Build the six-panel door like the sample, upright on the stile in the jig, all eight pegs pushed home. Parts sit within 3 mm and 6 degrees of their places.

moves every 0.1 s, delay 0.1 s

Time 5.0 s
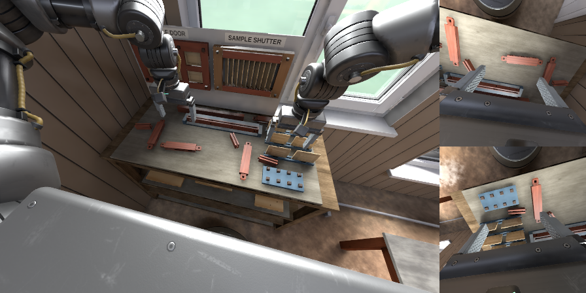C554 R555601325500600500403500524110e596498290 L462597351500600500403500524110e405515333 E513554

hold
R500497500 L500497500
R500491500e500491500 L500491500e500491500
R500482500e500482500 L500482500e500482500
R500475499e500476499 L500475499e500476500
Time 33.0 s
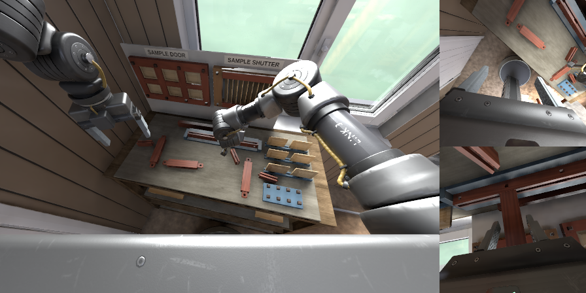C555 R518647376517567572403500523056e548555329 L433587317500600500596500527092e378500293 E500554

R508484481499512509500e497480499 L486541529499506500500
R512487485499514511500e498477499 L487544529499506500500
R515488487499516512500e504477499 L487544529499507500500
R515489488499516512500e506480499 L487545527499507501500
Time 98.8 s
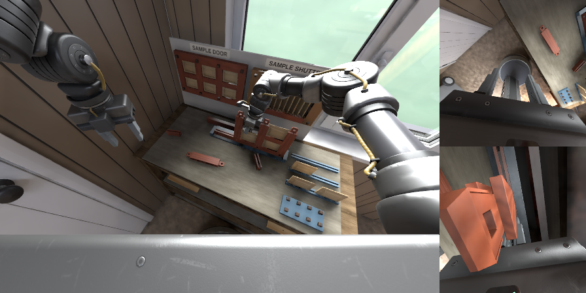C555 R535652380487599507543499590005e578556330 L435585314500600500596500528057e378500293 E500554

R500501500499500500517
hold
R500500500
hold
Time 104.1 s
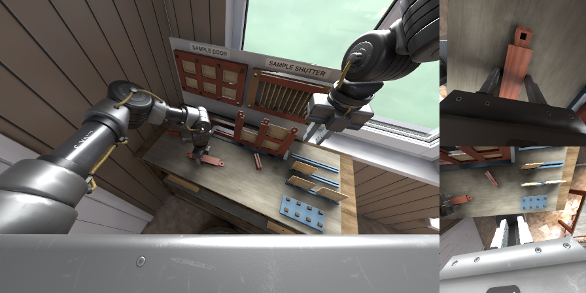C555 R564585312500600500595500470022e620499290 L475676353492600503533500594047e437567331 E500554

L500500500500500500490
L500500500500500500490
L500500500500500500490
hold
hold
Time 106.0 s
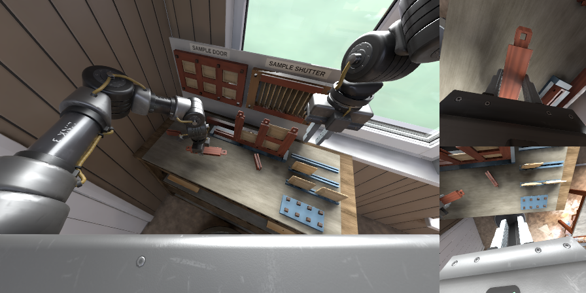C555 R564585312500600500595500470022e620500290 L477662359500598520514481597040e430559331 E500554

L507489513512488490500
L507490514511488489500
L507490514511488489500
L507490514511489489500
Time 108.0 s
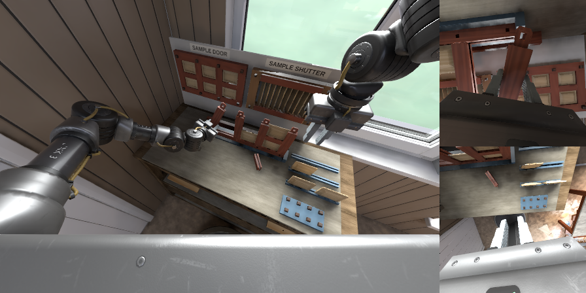C555 R564585312500600500595500470022e620500290 L493643389538539584418471550040e410578325 E500554

L508494514508497482500e508530491
L508495514507497482500
L506497514506498483500
L506498513506499485500
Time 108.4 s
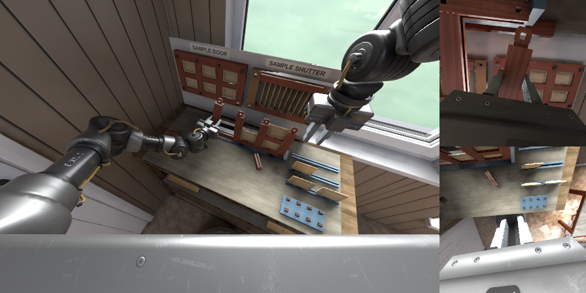C555 R564585312500600500595500470022e620499290 L496640395541520589411489544040e414589322 E500554

L506504510504500489500
L505509507503500492500
L502506504
L500502501
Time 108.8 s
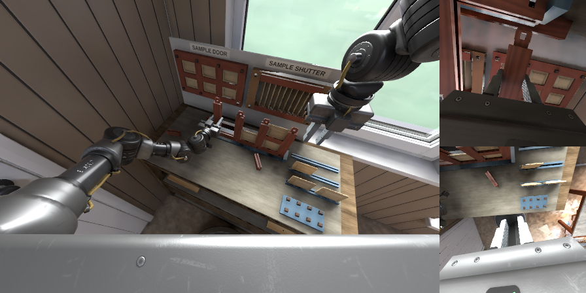C555 R564585312500600500595500470022e620499290 L498643399543509590410500544040e419598319 E500554

L500499500
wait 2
L500501500
L500502500
L500504500
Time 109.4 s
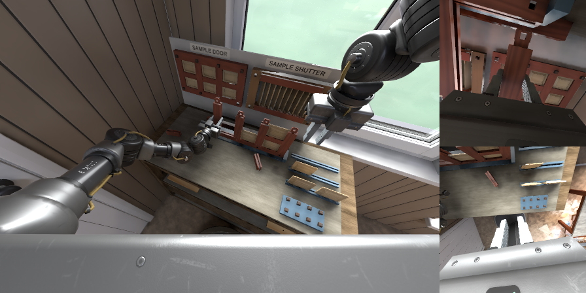C555 R564585312500600500595500470022e620499290 L498643399543509590410500543040e420599319 E500554

L500506500
L500507500
L500508500
L500510499
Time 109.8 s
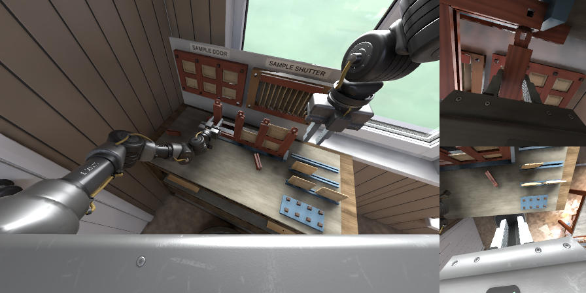C555 R564585312500600500595500470022e620499290 L499645399543509590410500543040e422601318 E500554

L499514499e507506497
L500515499
L500513499
L500508499
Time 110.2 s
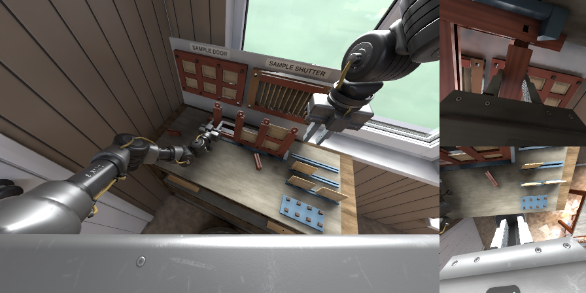C555 R564585312500600500595500470022e620499290 L498650399543509590410500544040e424604316 E500554

L500502499
L500502499499500500500
hold
L500502500499500500517
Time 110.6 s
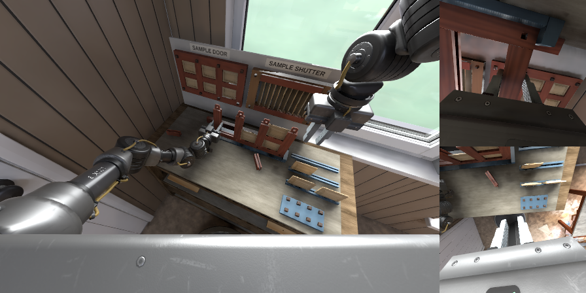C555 R564585312500600500595500470022e620500290 L498652399543508590410500543040e425605316 E500554

hold
hold
hold
hold
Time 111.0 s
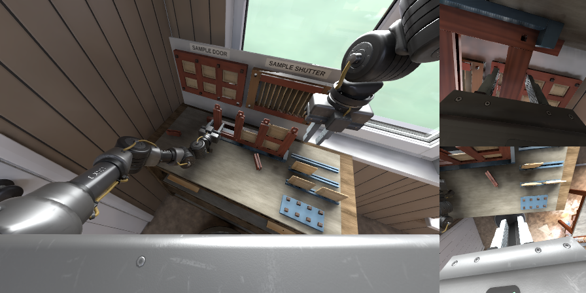C555 R564585312500600500595500470022e620500290 L498653399543509590410500543057e425605315 E500554

hold
R500499499501501500514 L499499497
R497496499500504500500 L495498488
R494495499500508501500 L490497478
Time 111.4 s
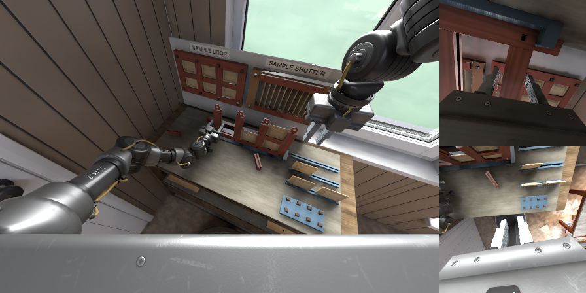C555 R564585312500600500595500469022e620499290 L498652398543509590410500543057e425605315 E500554

R491497501499513501500 L489493470501503503500
R489501502499517501500 L493488467501507506500e468490499
R489505504499519501500 L501482471502511509500e470485502
R490508505500519501500 L507480475503513512500e472483502
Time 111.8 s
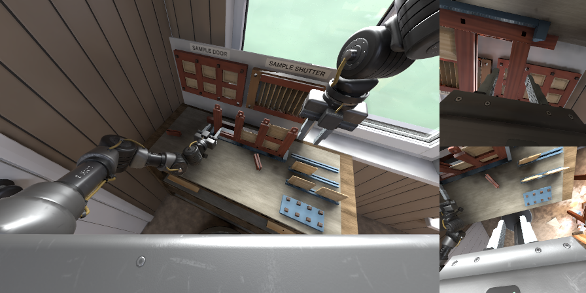C555 R560585313498600499585501448036e618499292 L495648384550512586414493551057e411601315 E500554

R492510506499519501500 L510479478504514513500
R492510506499519501500 L510479478505515513500e478477505
R492511507499520501500 L510479479505515513500e479477504
R492512507500520501500 L509480479504515512500
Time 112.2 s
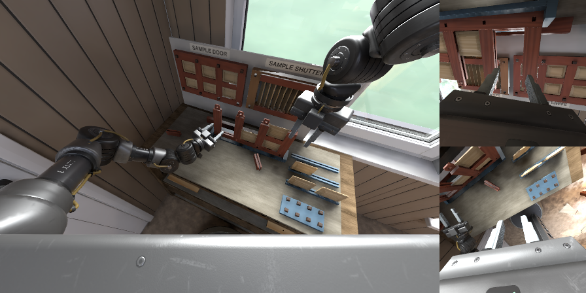C555 R557588315497600499570501428036e615501295 L498640376562516577427476564057e404595317 E500554

R492512507499519501500 L508481479504515512500
R493513507499519501500 L507482478504515513500e484471505
R494514508499519501500 L505483478504515513500e483474502
R494515508499519500500 L503483477505515512500e485472502
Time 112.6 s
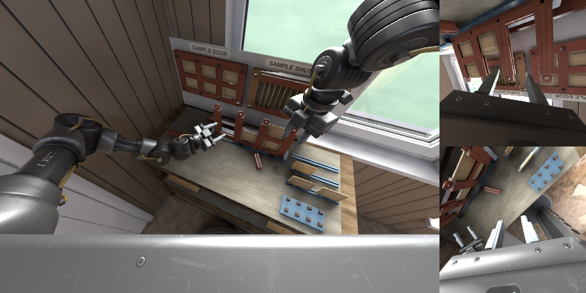C555 R554594319495600498547501412036e613504300 L501632367573524564447460575057e397584319 E500554

R494516508499519500500 L502483476505515512500
R494516509499519500500 L501485476504515513500e489470502
R495516509499519500500 L499486477504514513500e486473499
R495517508499519500500 L497486477504514513500
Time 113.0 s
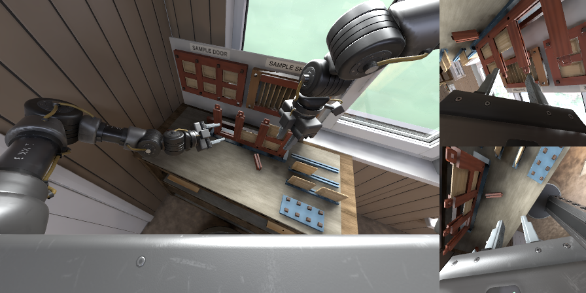C555 R551600322495600498520499402036e610509305 L502626357580534550473447581057e391572320 E500554

R495517508500519500500e494510510 L495486476504515513500
R495518508500519500500e493510510 L494487476504515513500
R496518509499519500500e494512510 L492488477504514513500
R497519509499519500500e495514510 L489489477504514513500e491473495
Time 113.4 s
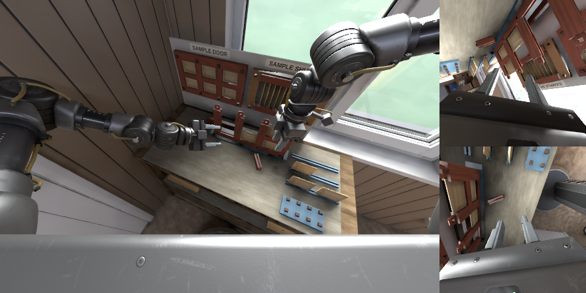C555 R549608326494600498493498400036e608513310 L499620347581547536500440580057e388558320 E500554

R497520509499519500500e495515510 L487488477503514513500e490473494
R497521508499519500500e495515509 L485489477503514513500
R497521509499520499500 L483489478503514514500
R498521509500519499500 L481490479503513514500
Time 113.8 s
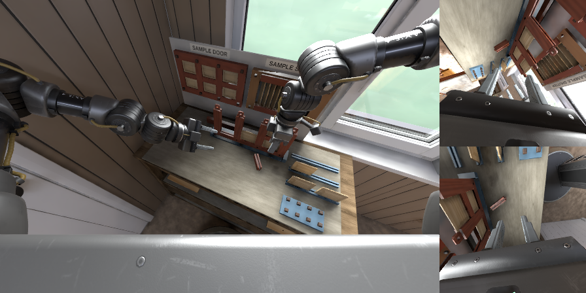C555 R548617330494600498465496406036e605519314 L493616338577560523527438573057e385546318 E500554

R499521509500519499500 L479488479503513514500
R499522508499519500500 L477489480503513514500e497468490
R499523508499520500500 L475488481503513515500e495471489
R500524508500519499500 L473488482502513516500
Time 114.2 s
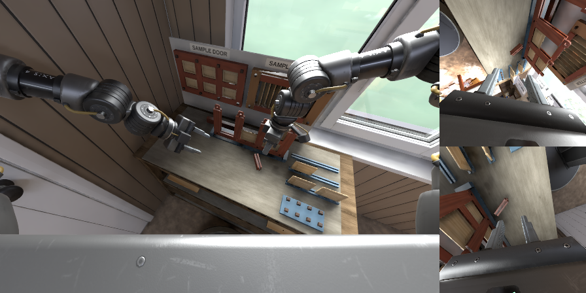C555 R547626334495600498440495420036e603526318 L484611329566574513552442563057e383531314 E500554

R500523508500519499500 L471488483502512516500
R500524508500519499500 L468487484502512516500
R500525508500519499500 L466485485501512516500
R500526508500519499500 L464484486501511516500
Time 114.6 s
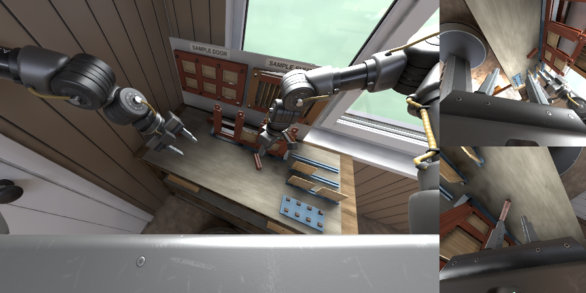C555 R548637337496600499418496442036e600537322 L469605322547588504576457548057e381515307 E500554

R501527508500519499500 L462483487501510517500e503465480
R502527508500519499500e494519505 L461482489501509517500e503467480
R503527507500519498500 L460479490500509518500e499476482
R504529507500519498500 L458477491500508518500
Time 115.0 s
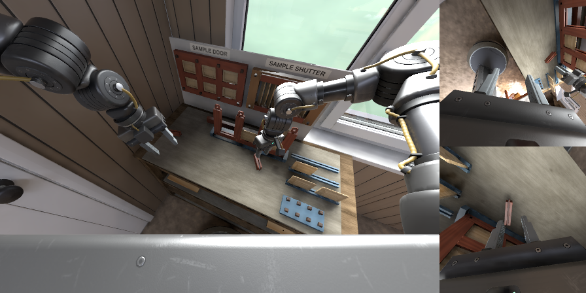C555 R548649341498600499405498468036e597546324 L452597317525597501590476536057e381503298 E500554

R503528507500517499500e499528501 L460477493500507517500
R503527507501515499500e501532500 L464477495500506515500
R504524506501512499500 L472479495500504512500
R503520505501508499500 L480483496500502509500
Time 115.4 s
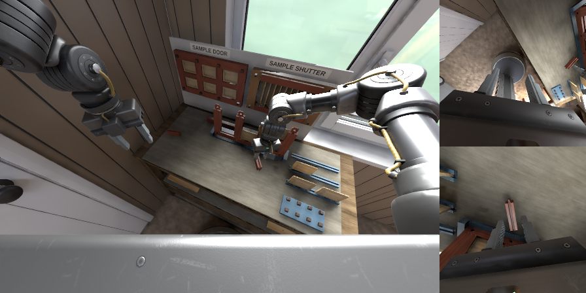C555 R550659343500600500401500487036e597554324 L438588315506600500596494529057e381496292 E500554

R501512503500504500500 L489490498
R500504501500501500500
R500500500
hold
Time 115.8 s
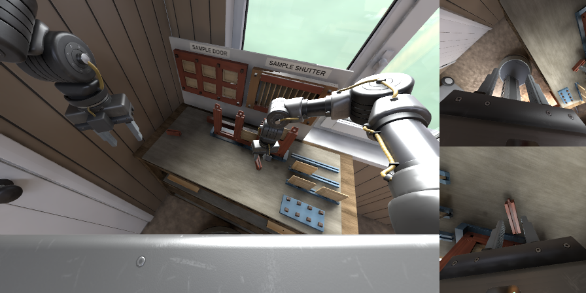C555 R550663344500600500400500493036e597560324 L434585314500600501596499528057e381492288 E500554

hold
hold
R500507500 L500500500
R500515501
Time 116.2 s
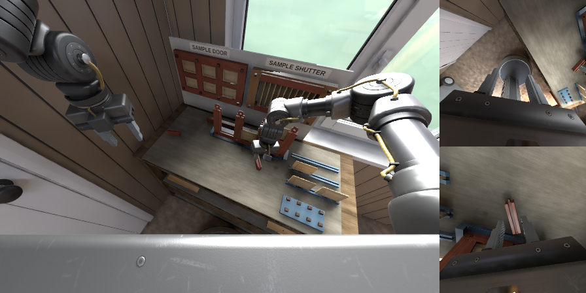C555 R550663344500600500400500493036e597560324 L434585314500600500596500528057e381492288 E500554

R500519501
R500518501
R500517500
R500514499
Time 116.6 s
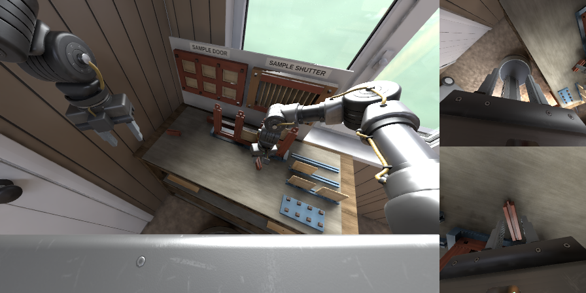C555 R550670345500600500400500493036e595565324 L434585314500600500596500528057e381492288 E500554

R500508499
hold
hold
R500500500500500500464
hold
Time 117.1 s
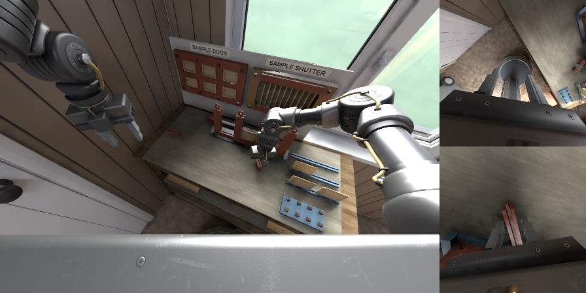C555 R550674344500600500400500493036e595568324 L434585314500600500596499528057e381492288 E500554

hold
hold
hold
hold
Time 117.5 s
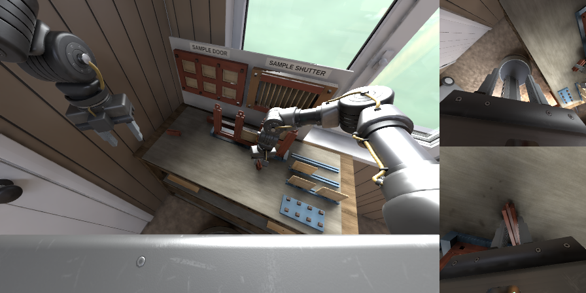C555 R550674344500600500400500493021e595568324 L434585314500600500596499528057e381492288 E500554

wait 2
R500488500
R499475500500499500500
R497465503500494499500
R494463505499488499500
